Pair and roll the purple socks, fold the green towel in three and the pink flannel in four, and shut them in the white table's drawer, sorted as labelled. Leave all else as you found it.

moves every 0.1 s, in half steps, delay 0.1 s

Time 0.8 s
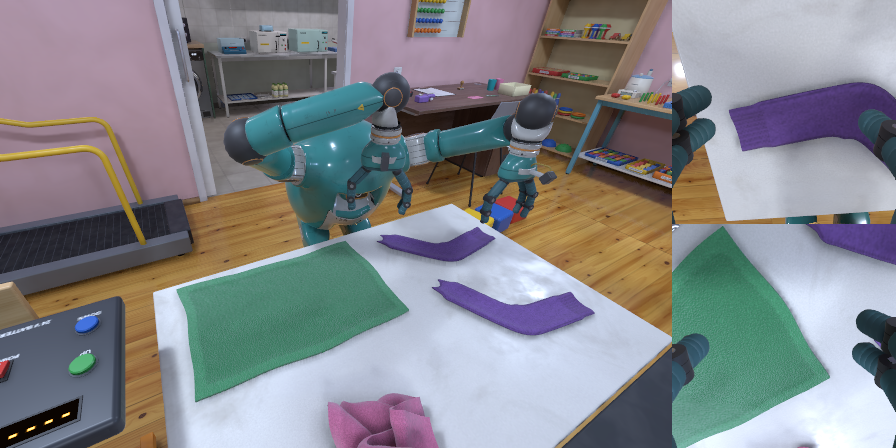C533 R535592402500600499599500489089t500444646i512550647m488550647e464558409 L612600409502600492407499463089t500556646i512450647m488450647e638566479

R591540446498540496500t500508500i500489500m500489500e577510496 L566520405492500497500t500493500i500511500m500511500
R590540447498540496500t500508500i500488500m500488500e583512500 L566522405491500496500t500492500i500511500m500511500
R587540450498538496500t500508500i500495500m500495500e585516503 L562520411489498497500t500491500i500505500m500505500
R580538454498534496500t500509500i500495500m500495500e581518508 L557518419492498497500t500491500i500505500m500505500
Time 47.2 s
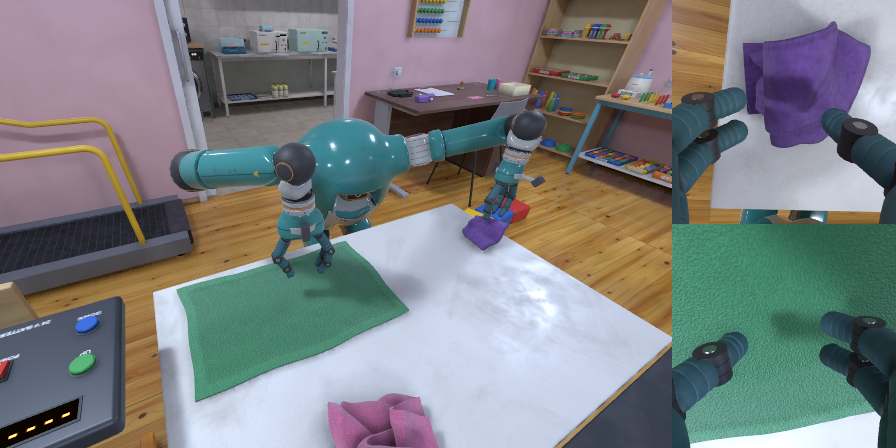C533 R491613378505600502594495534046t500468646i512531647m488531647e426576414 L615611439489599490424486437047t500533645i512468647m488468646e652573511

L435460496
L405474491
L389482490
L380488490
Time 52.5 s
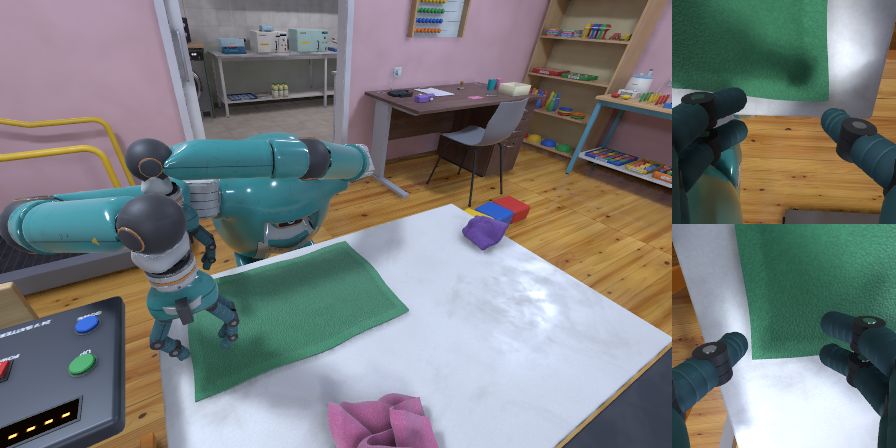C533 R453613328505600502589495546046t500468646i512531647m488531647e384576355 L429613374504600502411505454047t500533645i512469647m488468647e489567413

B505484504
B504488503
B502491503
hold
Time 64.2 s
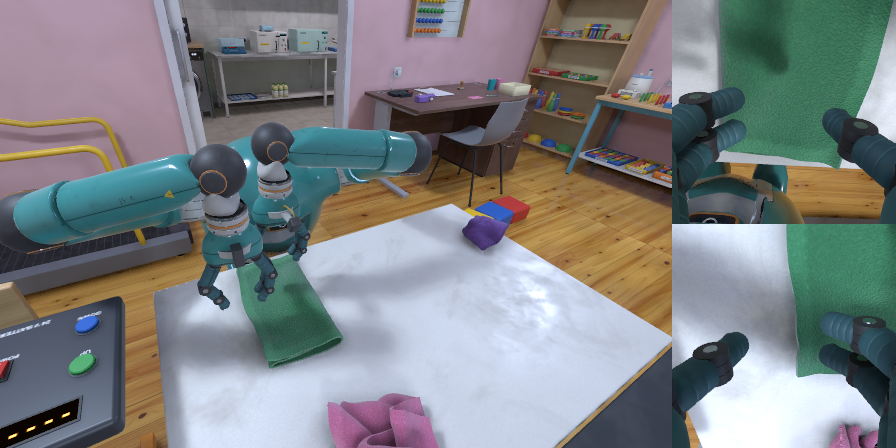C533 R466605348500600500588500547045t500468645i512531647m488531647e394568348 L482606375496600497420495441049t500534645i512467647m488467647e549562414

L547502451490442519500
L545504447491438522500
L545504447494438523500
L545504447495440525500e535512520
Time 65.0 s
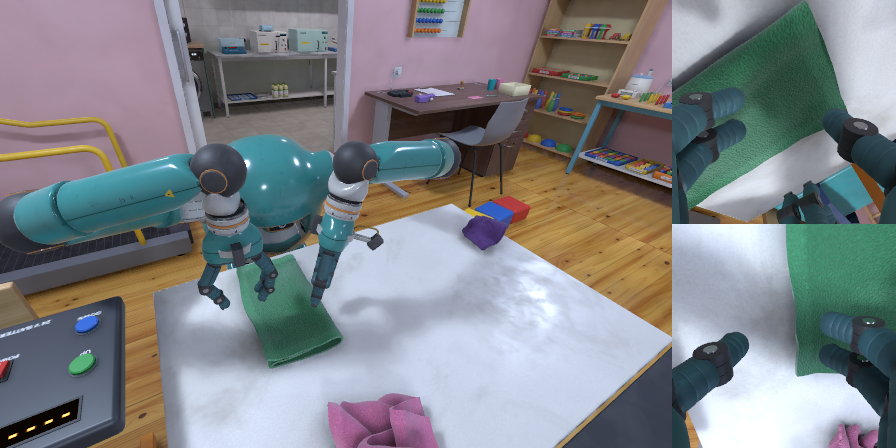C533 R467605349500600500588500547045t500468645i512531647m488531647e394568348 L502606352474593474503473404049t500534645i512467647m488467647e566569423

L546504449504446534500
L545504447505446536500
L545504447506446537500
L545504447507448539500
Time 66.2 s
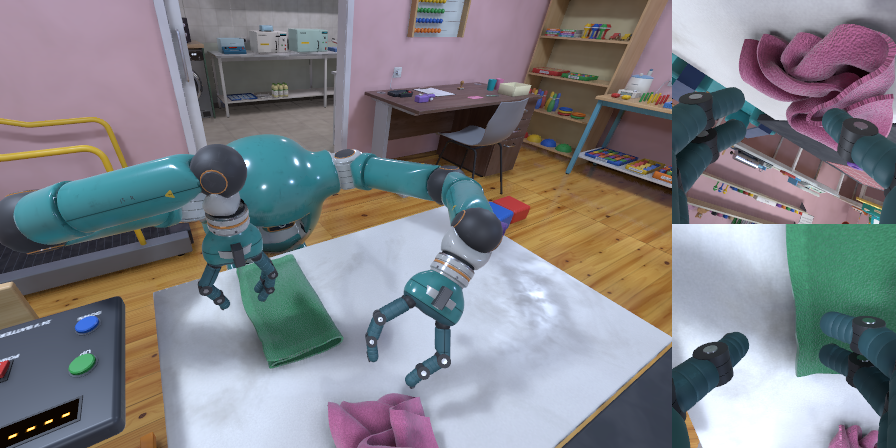C533 R467605349500600500588500547045t500468645i512531647m488531647e395568348 L530608318447565446584541466049t500534645i512467647m488467647e572585422

L538520447510478528500
L532526449506488515500
L527530452
L516522467
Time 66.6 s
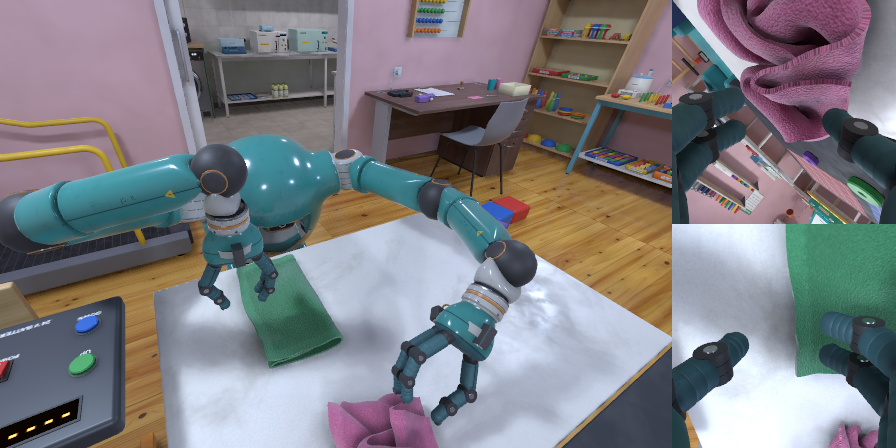C533 R467605349500600500588500547045t500468645i512531647m488531647e395568348 L539613306442557442577562484049t500534645i512467647m488467647e561592411

hold
L504500498500498500500
hold
hold
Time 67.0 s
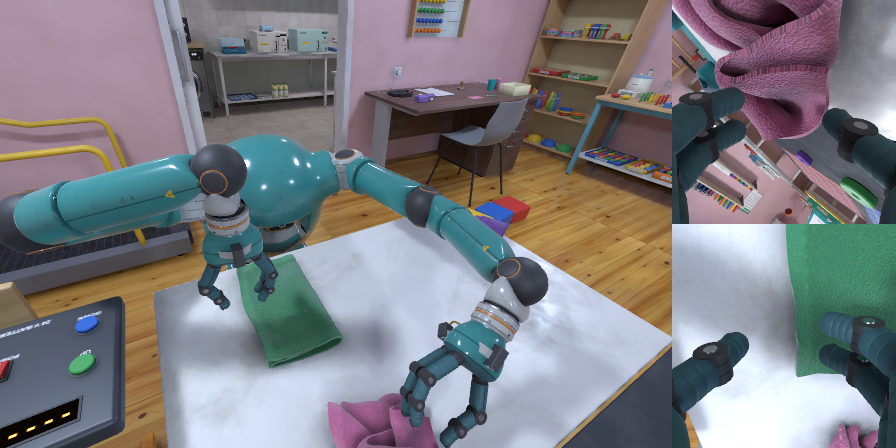C533 R467605349500600500588500547045t500468645i512531647m488531647e395568348 L541615303443557441577561484049t500534645i512467647m488467647e557592409

hold
L502522499t500495500i500505500m500505500
L502542499
L502540499t500495500i500505500m500505500
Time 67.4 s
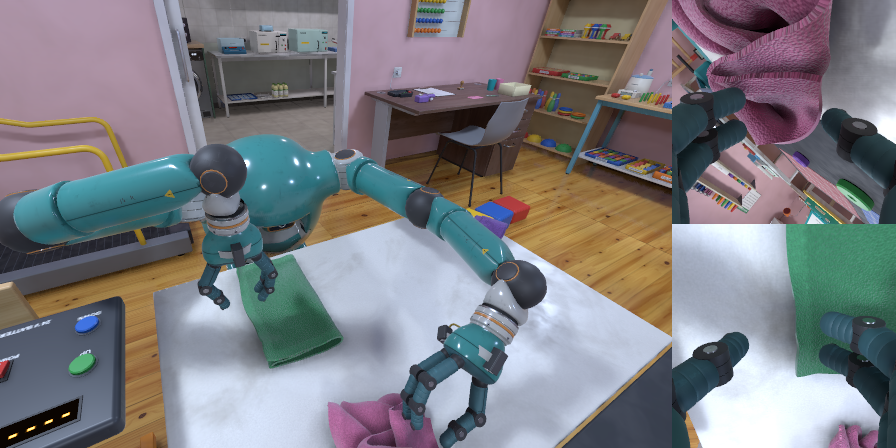C533 R467605349500600500588500547045t500468645i512531647m488531647e395568348 L541620303443557441577561485043t500531646i512470647m488470647e558594410

L500522500t500495500i500505500m500505500
L497510499t500495500i500505500m500505500
L495504498t500495500i500505500m500505500
L492502497t500495500i500505500m500505500
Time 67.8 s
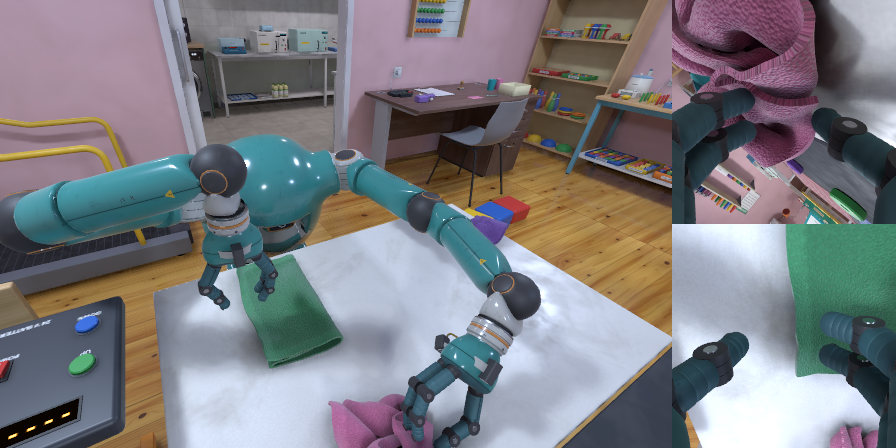C533 R467605349500600500588500547045t500468645i512531647m488531647e395568348 L541623303443557441577561484032t500525645i512475647m488476647e559596410

L492502497t500495500i500505500m500505500
L492502497t500495500i500505500m500505500
L492502497t500495500i500505500m500505500
L493502499t500495500i500505500m500505500
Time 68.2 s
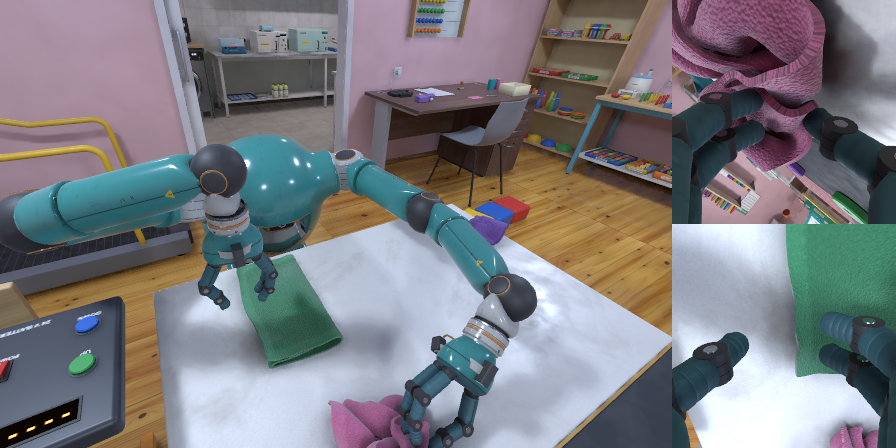C533 R467605349500600500588500547045t500468645i512531647m488531647e395568348 L539623302443557441577561484022t500520646i512480647m488481647e559596410

L493502499t500495500i500505500m500505500
L495502498t500495500i500505500m500505500
L494502497t500495500i500505500m500506500
L492502497t500495500i500505500m500506500
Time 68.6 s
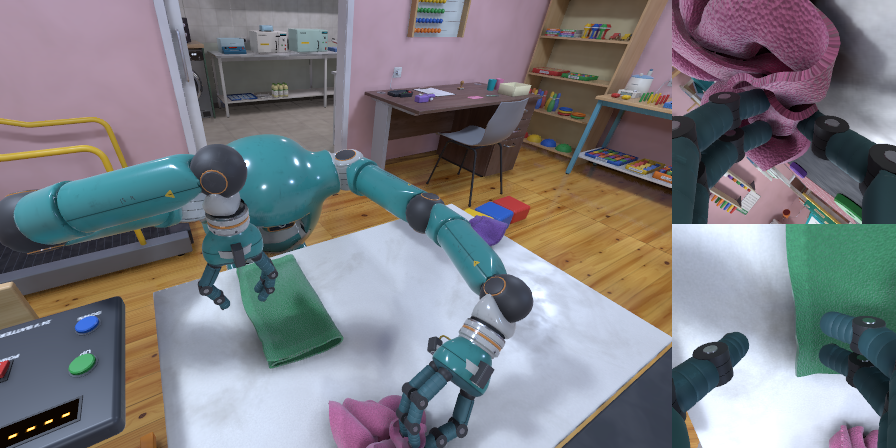C533 R467605349500600500588500547045t500468645i512531647m488531647e395568348 L538623302443557441577561485012t500515646i512484647m488486647e559596410

L492502497t500494500i500506500m500506500
L493502499t500494500i500506500m500506500
L493502499t500493499i500507499m500507499
L496502497t500498499i500508499m500508499
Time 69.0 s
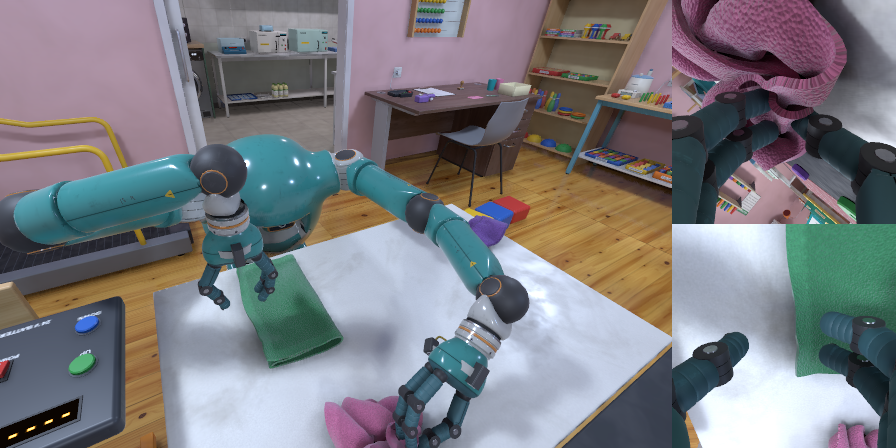C533 R467605349500600500588500547045t500468645i512531647m488531647e395568348 L536623302443557441577561484006t500512647i512487648m488490648e558597409

L499498498i500503498m500509498
L499476498m500509498
L500458500t500488495i500509496m500508496
L498466501t500480491i500514494m500512493
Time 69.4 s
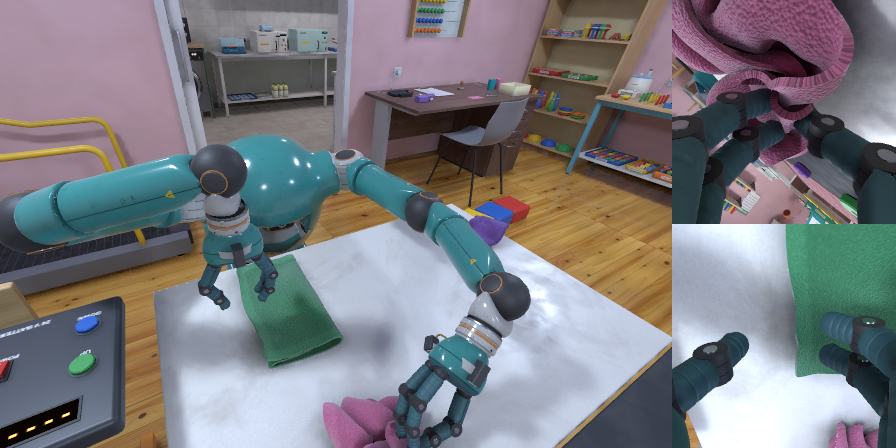C533 R467605349500600500588500547045t500468645i512531647m488531647e395568348 L536620301443557441577561485006t500514647i512487647m488494648e558595409

Lt500475488i500519493m500516491
hold
Li500517493
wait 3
L514492531501502497500
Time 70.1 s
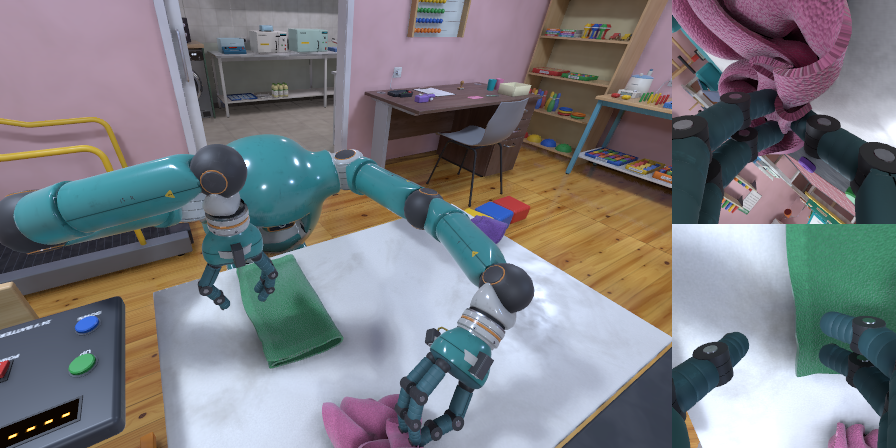C533 R467605349500600500588500547045t500468645i512531647m488531647e395568348 L536617301443557441577561484002t500511646i512489647m488493648e557593409

L524486564504504495500
L532484578504504495500
L526484577504506495500
L528484576506506495500e554474564
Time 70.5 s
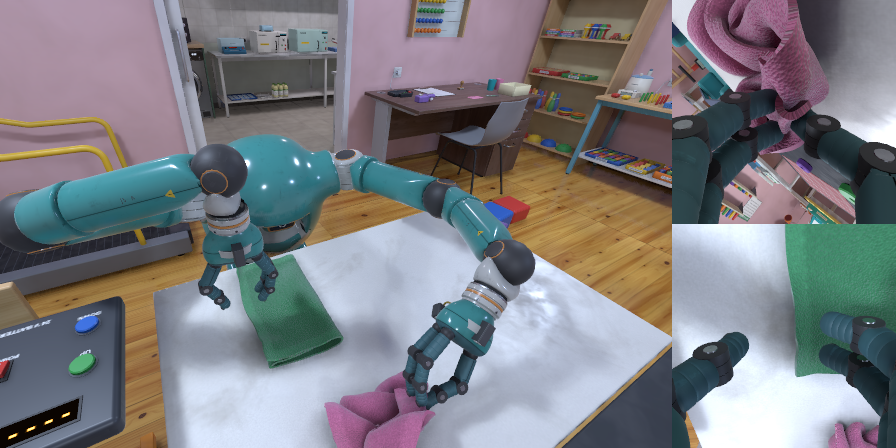C533 R467605349500600500588500547045t500468645i512531647m488531647e395568348 L541615315443560444579559484002t500511646i512489647m488493648e570592419

L528484576506504495500e547476561
L526484577506504495500
L525488579506506495500
L523490583506506495500
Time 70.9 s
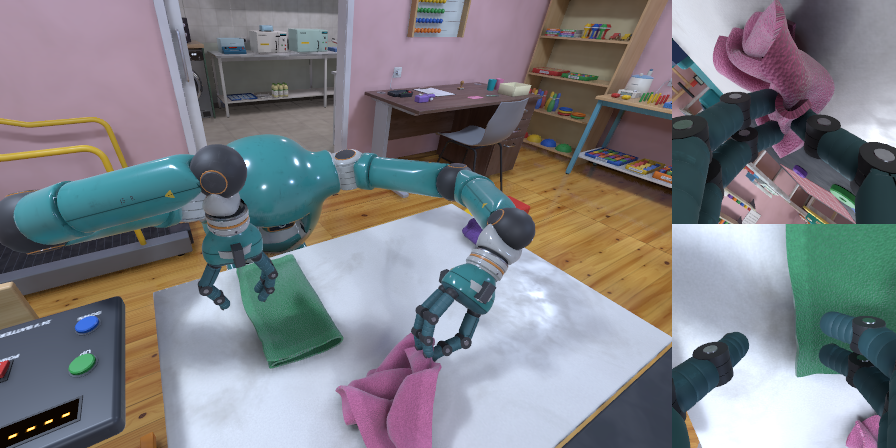C533 R467605349500600500588500547045t500468645i512531647m488531647e394568348 L546611332444565448581557484002t500511646i512489647m488493647e581587433

L520494586505506493500
L518496590505506493500
L515498594506506495500
L513500595508506494500
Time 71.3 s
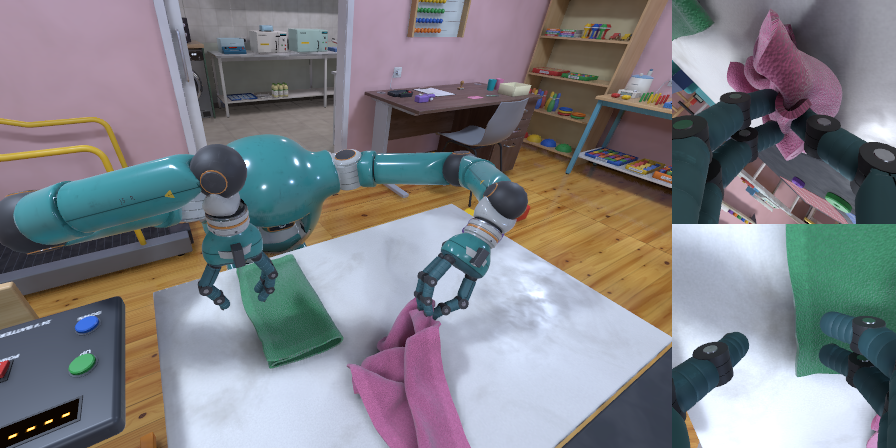C533 R467605349500600500588500547045t500468645i512531647m488531647e394568348 L551610354446570454583553483002t500511646i512489647m488493647e590584454

L514500592507506492500
L515500594505506493500
L512500593506506495500
L510502589508506494500
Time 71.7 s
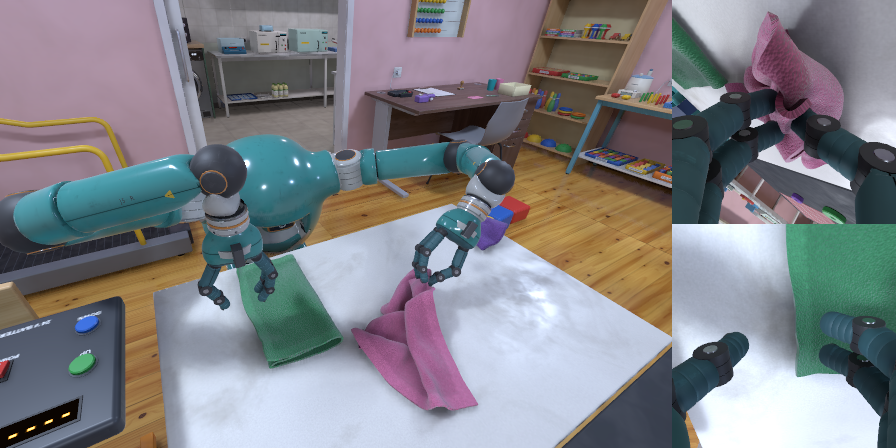C533 R467605349500600500588500547045t500468645i512531647m488531647e394568348 L554610375448575459585549482002t500511646i512489647m488493647e593583471

L507506587505506493500
L502510582505506493500
L499512580506506495500
L497516576506506495500
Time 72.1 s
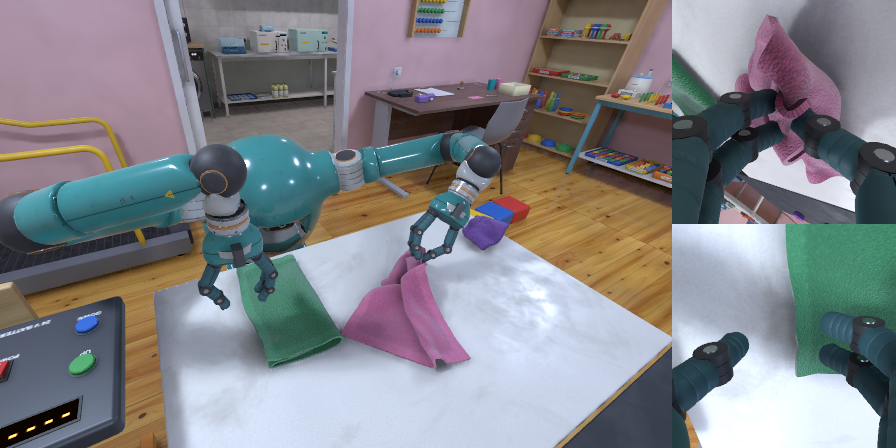C533 R467605349500600500588500547045t500468645i512531647m488531647e394568348 L554612394450579464587546480002t500511646i512489647m488494647e593581487

L497516576504504495500
L497514576503504494500
L495516577505506493500
L494516575506506495500
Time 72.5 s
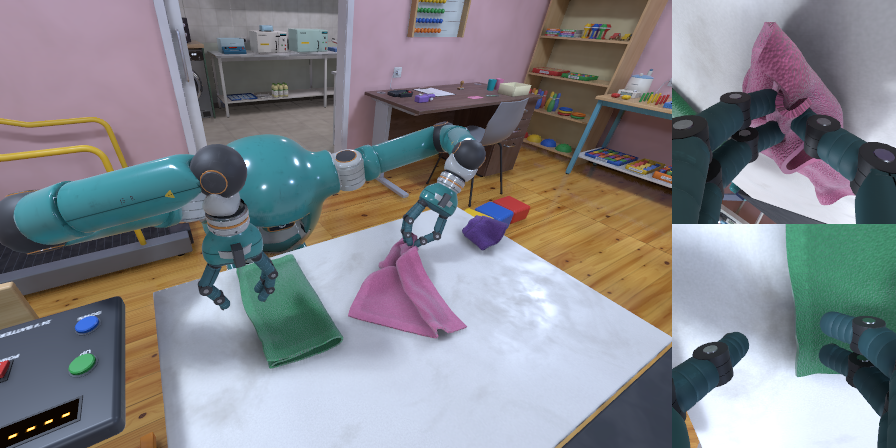C533 R467605349500600500588500547045t500468645i512531647m488531647e395568348 L553616411453582468588542479002t500511646i512489647m488494647e588579503

L496514570504504495500e476502562
L497508542
L500502513
hold
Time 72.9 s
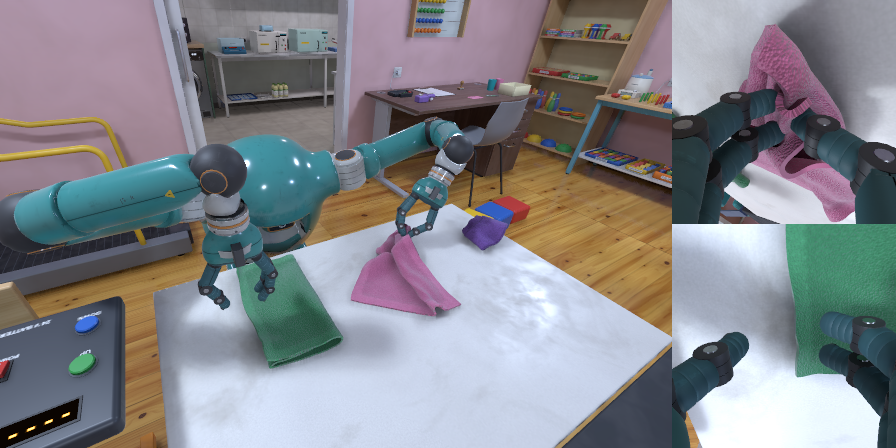C533 R467605349500600500588500547045t500468645i512531647m488531647e395568348 L553617420454583470589541478002t500511646i512489647m488494647e585580512

hold
hold
R544506529502478499500 L500498500t500478489m500516492
R588512556502456499500 L504492503t500488493i500508495m500507495
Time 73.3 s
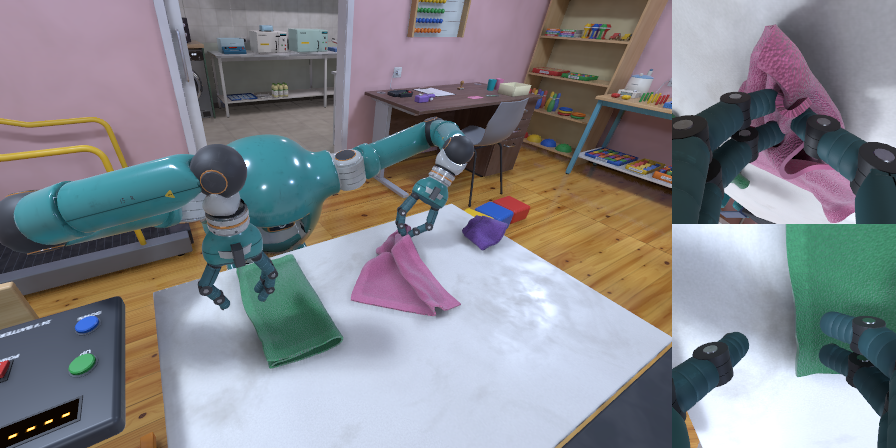C533 R470605351501600501585499553045t500468645i512531647m488531647e398568347 L552617420454584470588541478002t500511646i512489647m488494647e585580511

R604516565503450501500 L513480507t500506498i500492499m500489499
R604516565504450498500e606498497 L519466510t500519499i500482499m500480499
R602516566503448496500e609496506 L518452509501502497500t500521500i500480500m500476500
R601516565503450496500e606500513 L516446501500506496500t500518500i500484500
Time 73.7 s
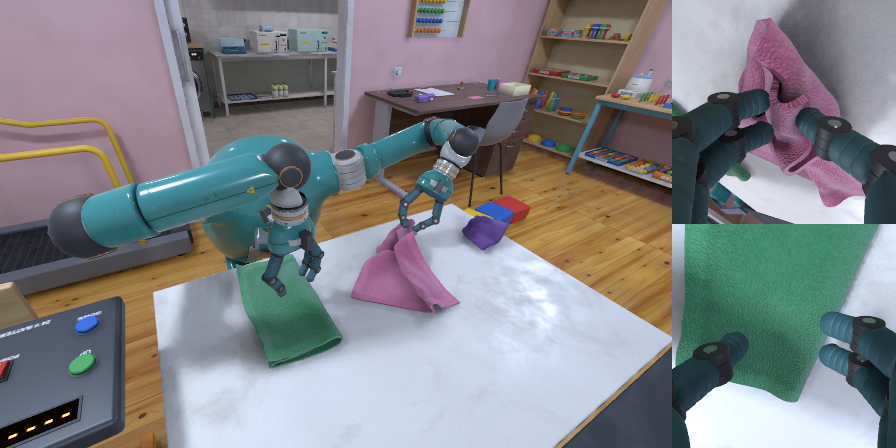C533 R493609366500600503558498581045t500468645i512531647m488531647e422568346 L556610422454584471589540478030t500525645i512476646m488478646e585579512

R603516564504450495500e607506519 L513460473499518485500t500507500i500493500m500491500
R598516558503452496500e605514524 L510480445501530475500
R585520537503462496500e584516524 L507500422501540468500t500499500
R568526510503474496500e559516519 L508514410501548463500
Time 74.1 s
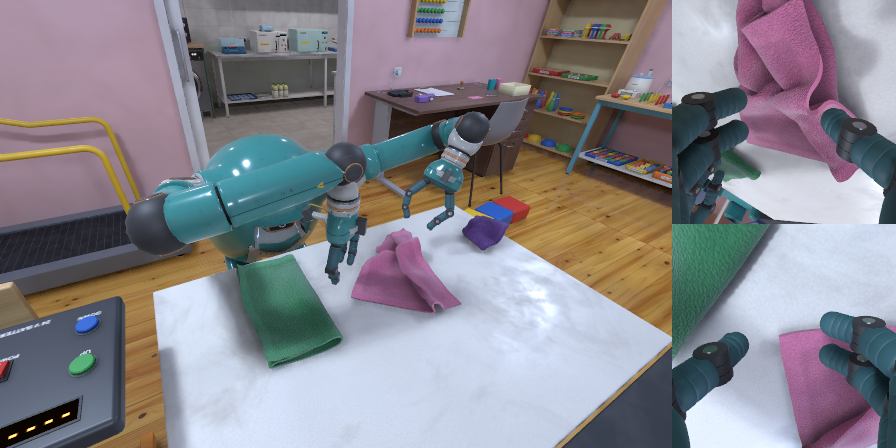C533 R514613378501600505527495596045t500468645i512531647m488531647e444570351 L559605412464591480587526459045t500532645i512469646m488469646e591578493

R549532481501486497500 L508518403503554462500
R533532465499494498500 L508520403507554465500
R517520473 L507522404510554468500
L507522406511552469500e469496372
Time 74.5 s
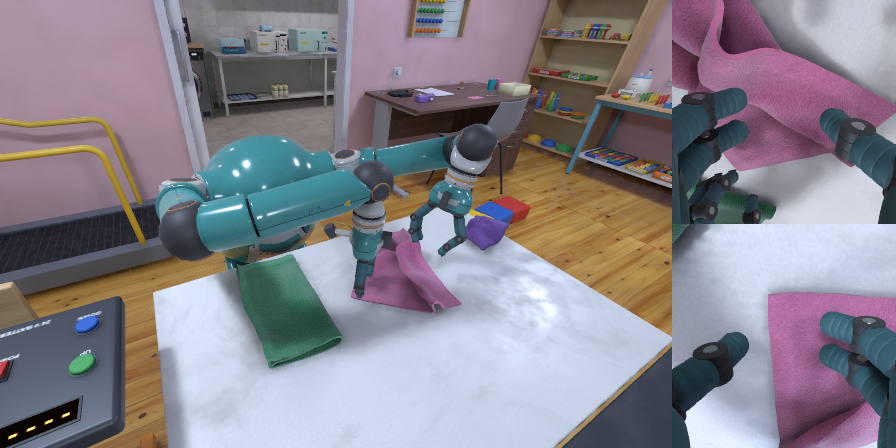C533 R522619373501600506520494598045t500468645i512531647m488531647e450574353 L561610391483599496567509427045t500532645i512469646m488469646e591579460

L511524413510544477500e464486399
L517528424508532485500e464480426
L524534433504518491500e470486446
L528536445e480500461
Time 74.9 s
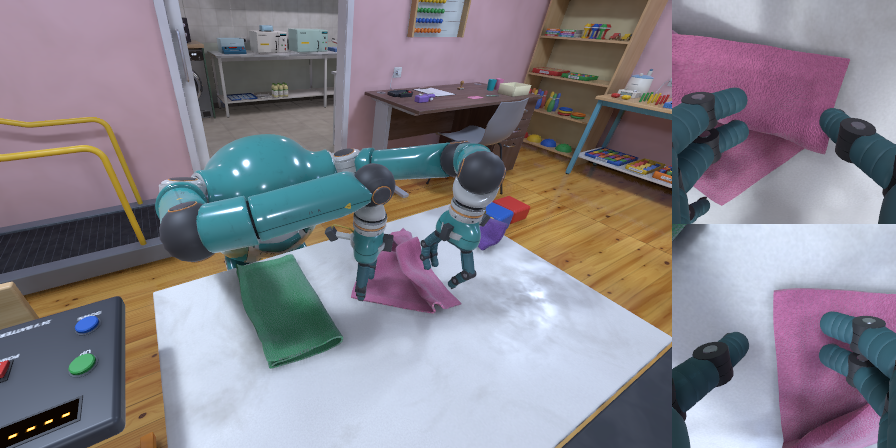C533 R522619373501600506520494598045t500468645i512531647m488531647e449574353 L565616374496600506548507412045t500532645i512469646m488469646e583576442

L519524467499502498500
hold
hold
hold
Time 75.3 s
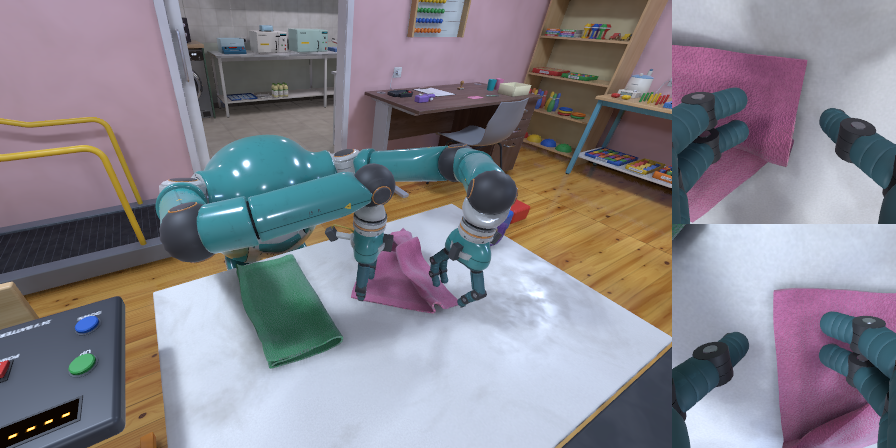C533 R522619373501600506520494598045t500468645i512531647m488531647e449574353 L568619370497600506547506412045t500532645i512469646m488469646e582576439

R502526504t500504500i500496500m500496500 L503524505t500496500i500504500m500503500
R502548508t500505500i500495500m500495500 L507548510i500505500m500504500
R503544505t500505500 L506544508t500495500
R502524504t500505500i500495500m500495500 L502524504t500496500i500505500m500504500
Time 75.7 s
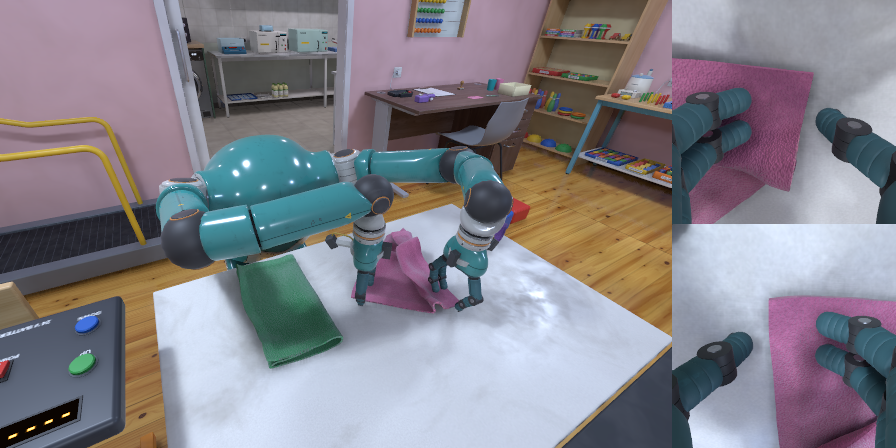C533 R522626374501600506520494598037t500473645i512527646m488527646e450578351 L569626372497600506547506412038t500528645i512473646m488472646e584579441

R500510504t500505500i500495500m500495500 L497510504t500496500i500504500m500504500
R500508504t500505500m500495500 L497508504t500496500i500504500m500504500
R502508504t500505500i500495500m500495500 L497508504t500496500i500504500m500504500
R503508505t500505500i500495500m500495500 L497508504t500496500i500504500m500504500
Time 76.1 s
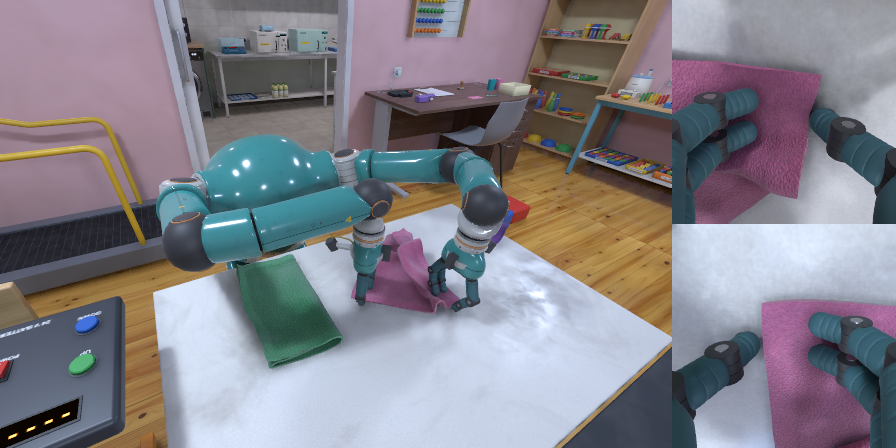C533 R523626375502600505520494598028t500477645i512523646m488522646e450578351 L568627372497600505547506412030t500524645i512477646m488476646e584580442

R501508506t500505500m500495500 L498508505t500496500i500504500
R501508506t500505500i500496500m500495500 L498508505t500496501i500504501m500504501
R500508504t500505500i500496500m500496500 L497508504t500496501i500504501
R500508504t500505500i500496500m500496500 L498508505t500495500i500504501m500503501
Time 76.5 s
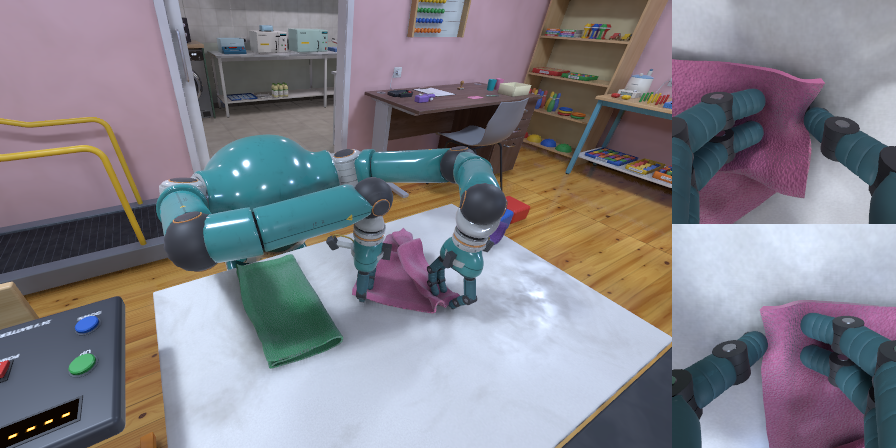C533 R523626376502600505520494598019t500481645i512518646m488517646e450578352 L568627373497600505547506412024t500521646i512481646m488480646e585580442

R502508504t500505500m500496500 L497510506t500494499i500505500m500505500
R502508504t500505500i500497500m500496500 L497510506t500494499i500505500m500504500
R500508504t500505500i500497501m500496501 L498510505t500495500i500505500m500504500
R500508504t500505500i500497501 L499508503t500496500m500503500
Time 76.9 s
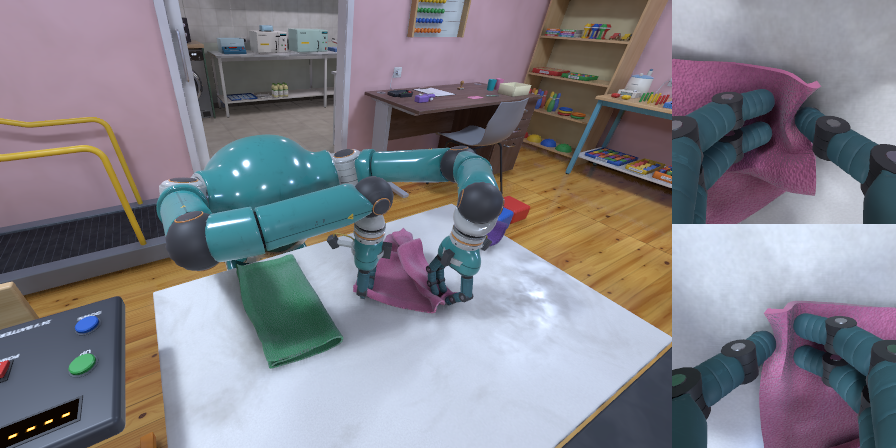C533 R523626378502600506520494598008t500487645i512513646m488512646e451578352 L567627375497600505547506412010t500514645i512487646m488486646e585580443

R501508502t500505500i500497501m500496500 Lt500496500i500504501m500503501
R500504500t500505500i500497501m500496500 L500504500t500495500m500503501
R500484496498496501500t500505500i500497501m500496500e498484505 L503484501497500499500t500495500i500504500m500503501
R502458490495492498500t500506499i500496500m500495500e498468510 L506460499494502497500t500495500i500505500m500504500
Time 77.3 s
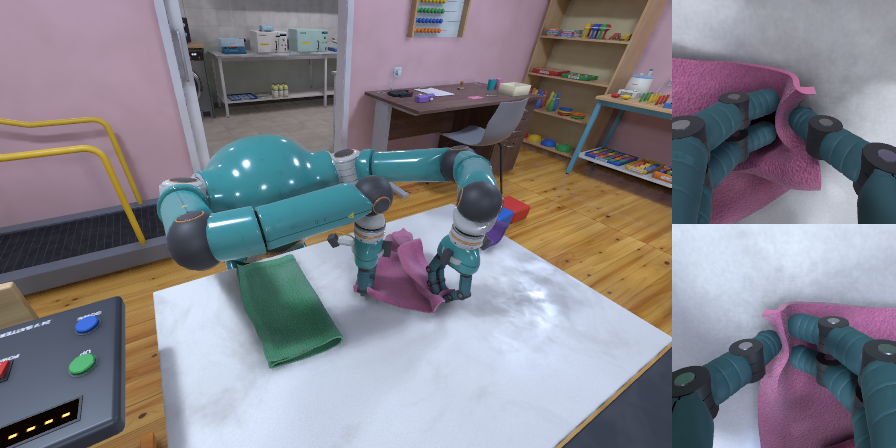C533 R523625378502600505519494598003t500491646i512511647m488510647e451577353 L567625375497600505547506412003t500510646i512490647m488489647e585579444

R507430478487478493500t500507499i500494500m500494500 L513434500487506493500t500495500i500506500m500505500
R509418466480466492500t500503498i500493499m500494499 L522420500483510489500t500494500m500506500
R511408456473456491500t500503498i500493499m500492499 L531408500477512485500t500493499i500507499m500506500
R513406451469450492500t500503498i500492498m500496498e492450520 L536404499474514484500t500497498i500509498m500507499
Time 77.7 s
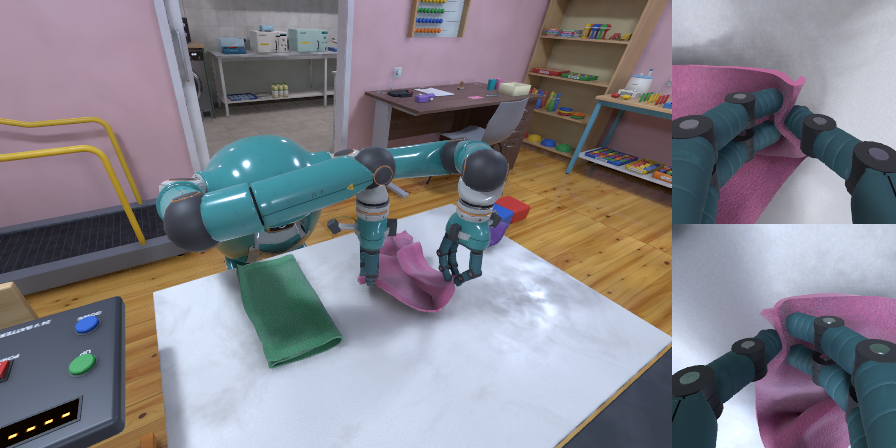C533 R525608370508599493495508600001t500489647i512508648m488508648e451568356 L572609374505600492541491409000t500509648i512491648m488491648e585573448

R515404447465450493500t500505498i500496498e494448523 L534402500473514483500i500505498m500508499
R517404446466450495500t500513495i500492496m500492496e497454524 L532400501475514482500t500491496i500507497m500506497
R520406447469452500500t500520490i500487493m500486493e504458529 L530402502477512482500t500482492i500511494m500510495
R521408449468456503500t500524487i500483491m500482491 L528404501477512482500t500475488i500516492m500514492
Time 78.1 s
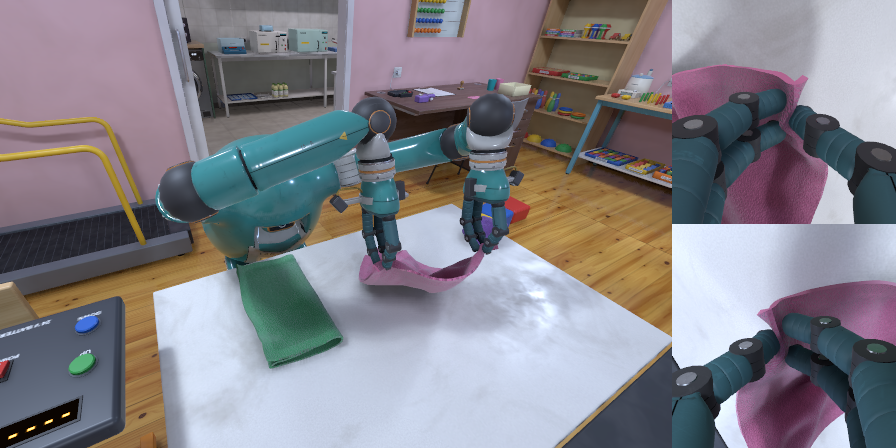C533 R529589360517595475464529589000t500490647i512507647m488507647e450560360 L579589374515596474530471409000t500511647i512494648m488494648e585568453

R519408454468460503500t500523488m500483492 L524406503478512484500t500474487i500518491m500516492
R515410460470464502500i500484492 L521410505481510485500m500516492
R511416469470474500500 L513416504481506485500e490474512
R510422479474484498500 L508424503482504487500e489474510
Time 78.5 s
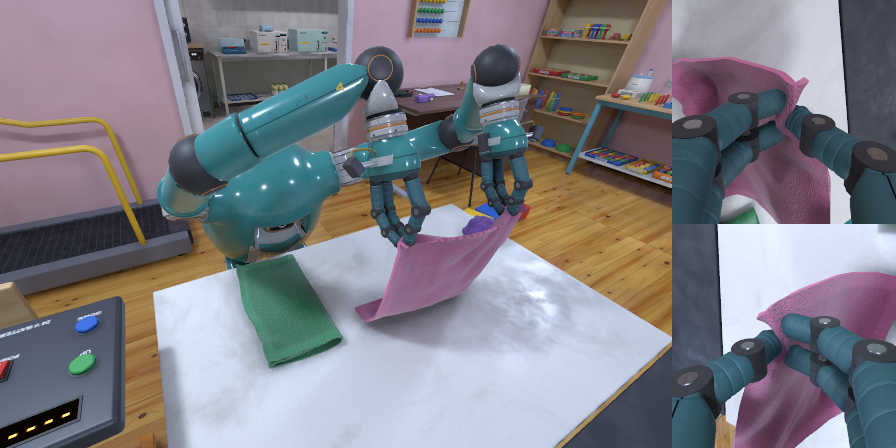C533 R533567349525587458440548564000t500491646i512506647m488506647e452550369 L584566374524587457517452414000t500508647i512494647m488494647e583561457

R508422485476488497500 L505428502483502489500e488476508
R506430490478490498500 L503434501485502488500
R503458494486494498500 L503460501
L500486500496500497500
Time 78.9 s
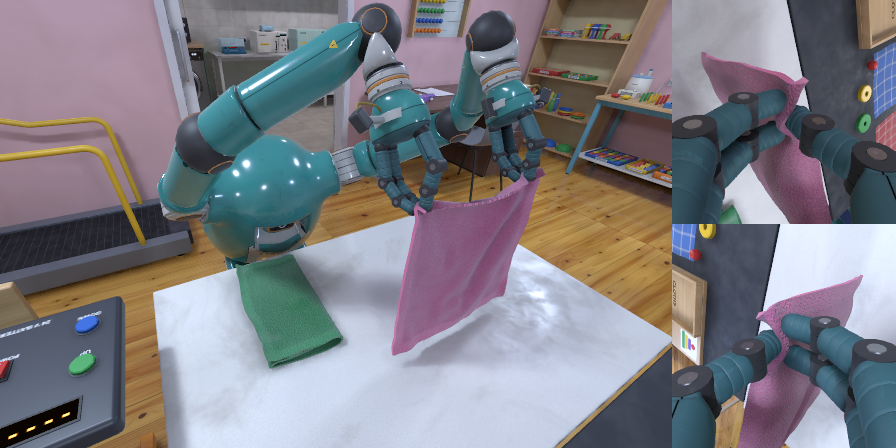C533 R534553346529580448437557552000t500491646i512506647m488506647e453546374 L585553375530580448512443419000t500509647i512494647m488494647e581557458

hold
hold
hold
hold
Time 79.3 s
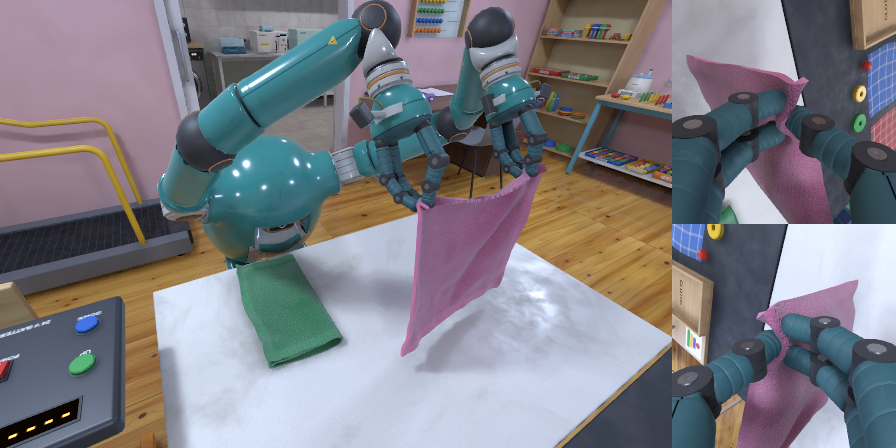C533 R535552346530579447437558551000t500491646i512506647m488506647e453545375 L585552375530580447512442419000t500509647i512494647m488494647e581557458

hold
hold
hold
hold
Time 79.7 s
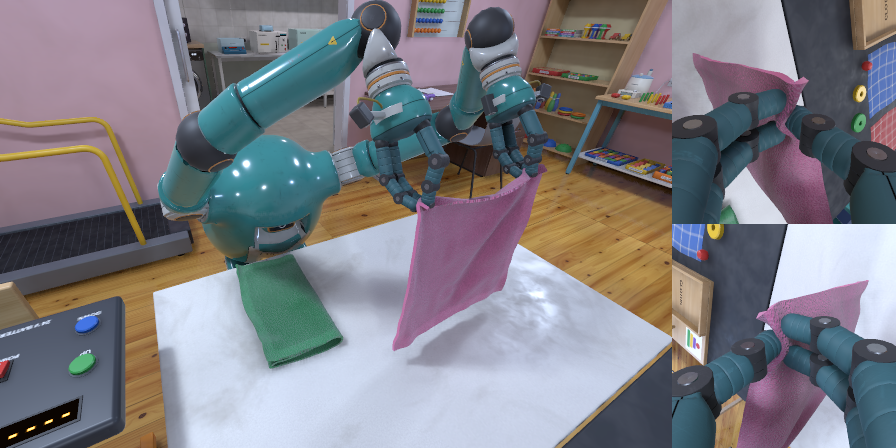C533 R535552346530579447437558551000t500491646i512506647m488506647e453545375 L585553374530580447512442419000t500509647i512494647m488494647e581557458

hold
hold
hold
hold
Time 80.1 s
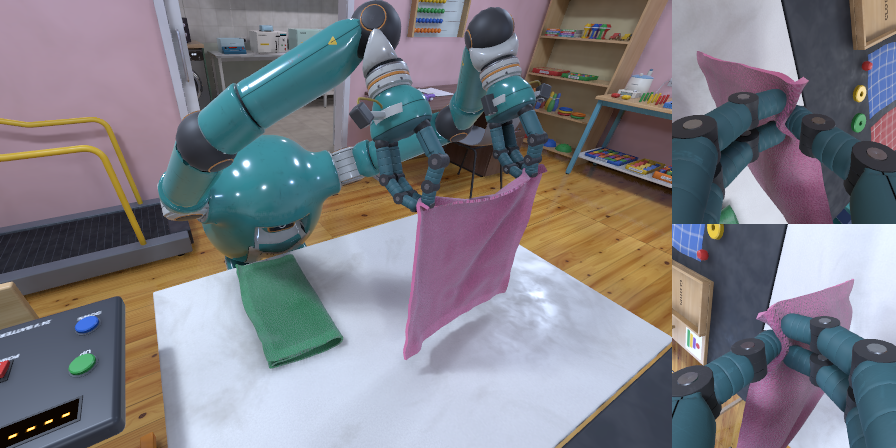C533 R535553346530579447437558551000t500491646i512506647m488506647e453545375 L585553374530580447512442419000t500509647i512494647m488494647e581557458

hold
hold
hold
hold
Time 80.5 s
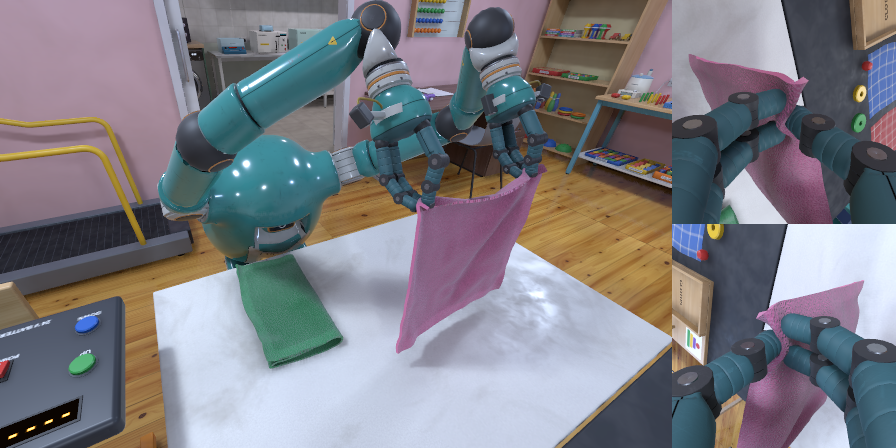C533 R535553346530579447437558551000t500491646i512506647m488506647e453545375 L585553374530580447512442419000t500509647i512494647m488494647e581557458

hold
hold
hold
hold
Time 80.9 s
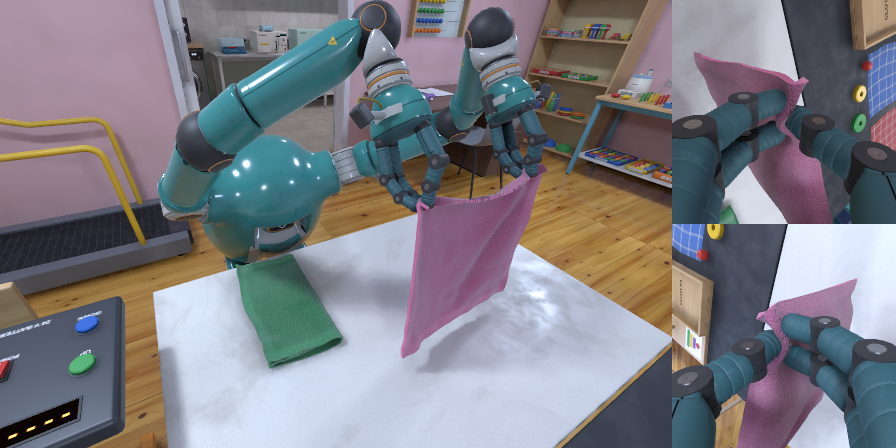C533 R535553346530579447437558551000t500491646i512506647m488506647e453545375 L585553374530580447512442419000t500509647i512494647m488494647e581557458

hold
R488522520503500501500 L490522521503500501500
R476542542504500503500e466504468 L478544541
R469548552504500503500e464504469 L471548553504500503500
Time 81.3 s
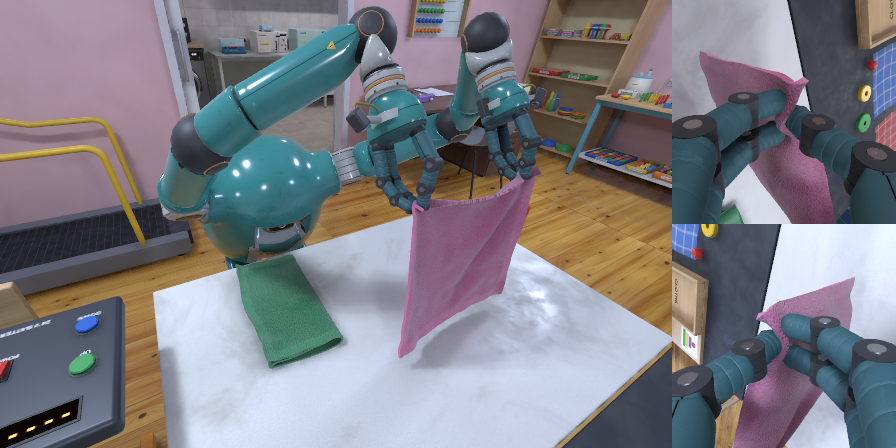C533 R532557350529580448436557552000t500491646i512506647m488506647e450546371 L583557379530580448512443419000t500509647i512494647m488494647e583559463

R465544559506500503500e472504476 L466544560507500505500
R461538568510500506500e478502484 L462538569510500506500
R458530576513500507500e485498492 L458530576513500507500
R455528582515502508500e488498495 L457528581515500508500
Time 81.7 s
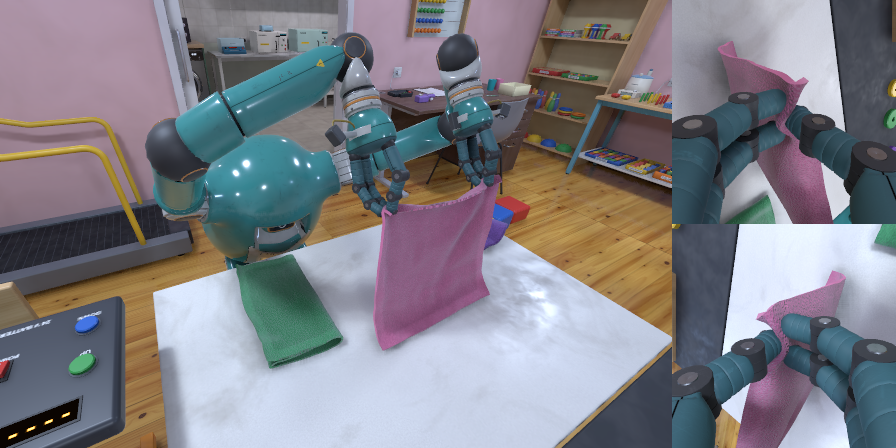C533 R525565363527584452435552555000t500491646i512506647m488506647e445546368 L575565392527584452514447416000t500508647i512494647m488494647e586562470

R456530579518504509500e491500496 L457532581516498510500e508516528
R458536576520506508500e495502496 L458536576518496513500
R461542572522508509500e499506494 L460542570520494517500
R461546568525510509500e500510491 L462546569520490517500
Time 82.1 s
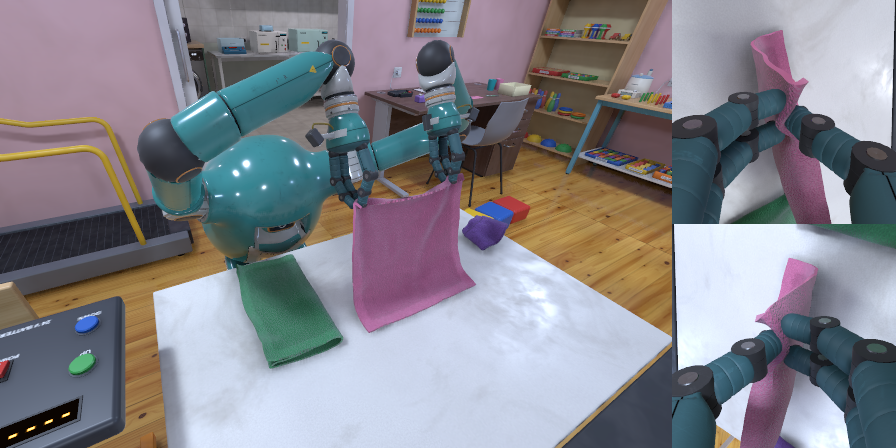C533 R515573381521590463434541563000t500491646i512506647m488506647e443546366 L566573409521591463520459411000t500508647i512494647m488494647e588565477

R463548564525510509500e502512490 L464548566520488517500
R466550560525512509500 L466550560520488517500
R468552560525514509500 L468552560522486516500
R469552557522516509500 L469552557522484516500
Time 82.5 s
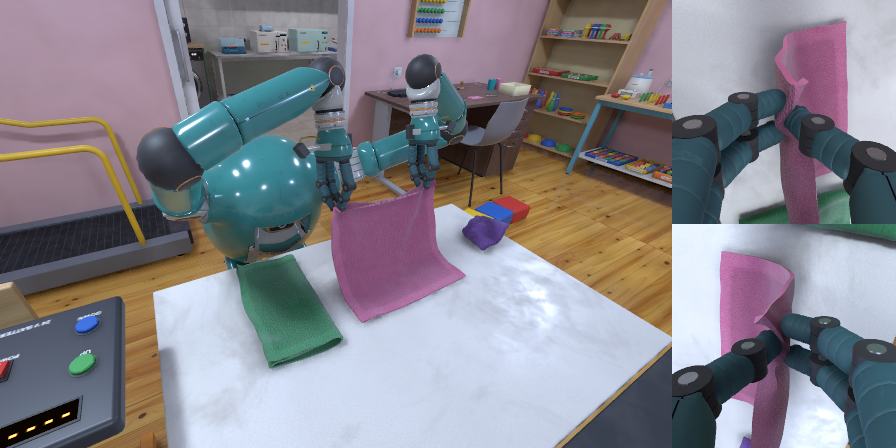C533 R507584395512597479438524575000t500491646i512506647m488507647e443549364 L557584424512597478532475409000t500508647i512494648m488494647e589568484

R471552553522518509500 L470552554521484514500
R474552550522516511500e505518488 L473552548521484514500
R477550543522512511500e506518490 L476550542518486513500
R482548534519510510500 L482546534518490513500
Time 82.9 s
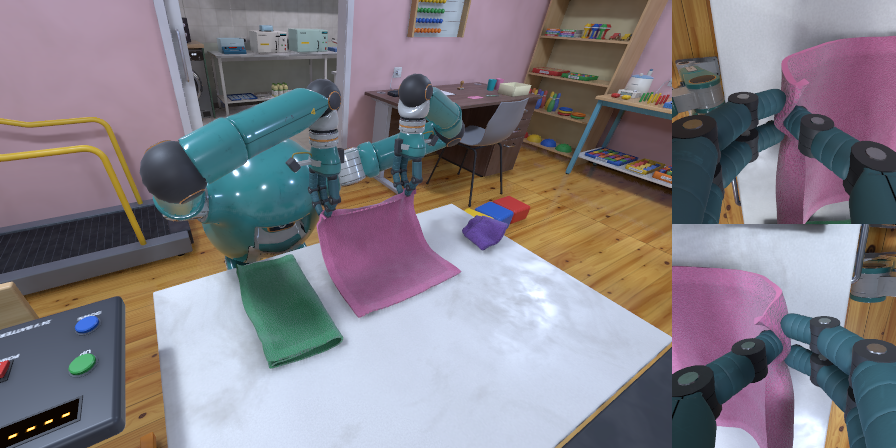C533 R499597408502600496448505585000t500491646i512506647m488507647e444554361 L550597437503600496546495411000t500508647i512493648m488493647e589572492

R485542523518508509500 L486540525519494510500
R493524513512504505500 L493524513512496505500
hold
L500500500
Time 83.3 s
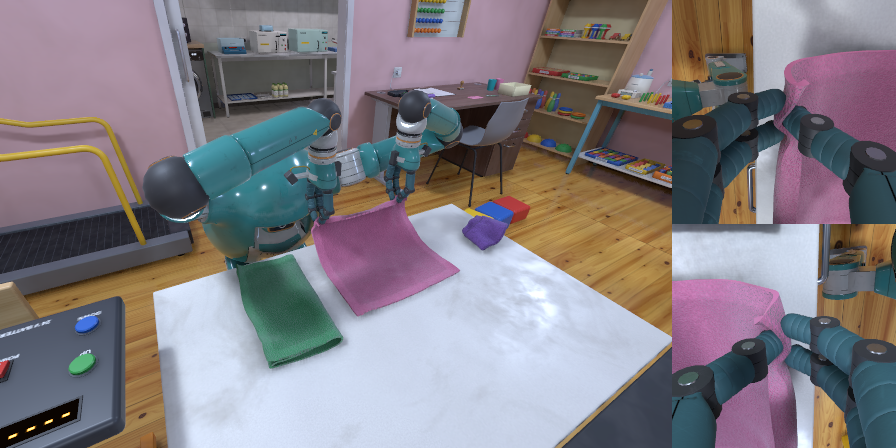C533 R497602412498600504451495587000t500492646i512506647m488507647e445558359 L548602441498600505549505413000t500508647i512493648m488493647e589574493

R500500500
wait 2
R519500467 L519500467
R537502433e498518488 L537502433500498500500
R544510421501498502500e500522487 L544512421
